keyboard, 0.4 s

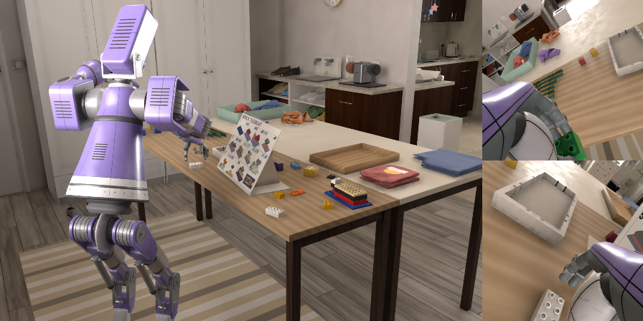R -249 648 2123, 0 100 -1, 96 0 30, 79, tips 15 0 125, 23 94 126, 6 94 125, -10 41 66. L -565 376 2255, 0 100 0, -69 0 -72, 26, tips 15 -27 124, 24 -67 125, 6 -68 125, -10 -43 56. Base. Camera 1498, -1 30 95, 100 3 0

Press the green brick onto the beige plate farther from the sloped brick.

R> a1 f3 L> x15
